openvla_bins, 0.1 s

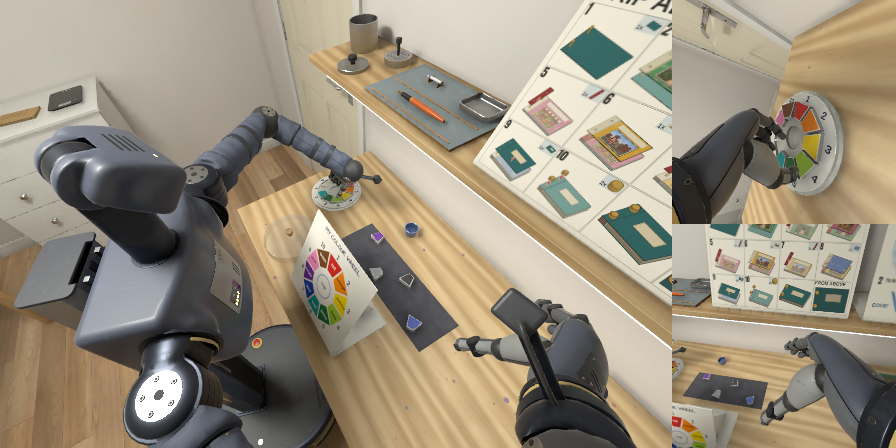R 209 126 373, -11 10 99, 94 -32 14, 96, tips 15 -12 123, 21 106 124, 4 106 125, -13 107 122, -28 104 102. L 11 -138 1207, -30 59 75, -1 79 -62, 30, tips 14 -16 124, 15 -78 125, 6 -44 72, -10 -41 62, -21 -40 57. Camera 915, -10 -62 -78

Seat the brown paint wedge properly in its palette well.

128 128 128 128 128 128 255 128 128 128 128 128 128 128 128 128 128 128 128 128 128 128 131 115 138 131 139 151 81 128 128 128 128 128 128 128 128 128 128 128 128 128 128 129
